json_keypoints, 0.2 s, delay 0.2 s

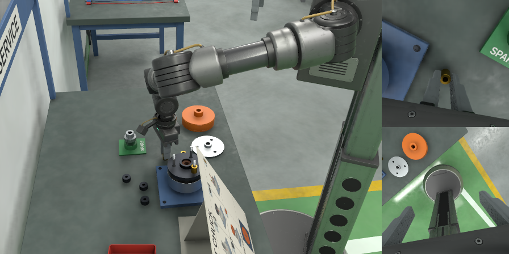R 300 -101 410, 0 0 -100, 0 -100 0, 110. L 492 252 25, 0 0 -100, 64 -76 0, 17. Base. Camera 130 1256 957, 21 -76 -61, -96 -29 3
{"right": {"points": [299.6, -100.9, 530.3, 299.6, -35.9, 410.3, 299.5, -165.9, 410.3]}, "left": {"points": [492.4, 251.9, 145.3, 504.1, 237.9, 25.3, 480.4, 266.0, 25.4]}, "base": [0.0, 0.0, 0.000]}

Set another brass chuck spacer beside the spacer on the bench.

{"right": {"points": [299.9, -100.8, 530.2, 299.8, -35.8, 410.3, 299.8, -165.8, 410.2]}, "left": {"points": [492.4, 252.1, 145.2, 508.3, 233.1, 25.2, 476.3, 271.1, 25.2]}}
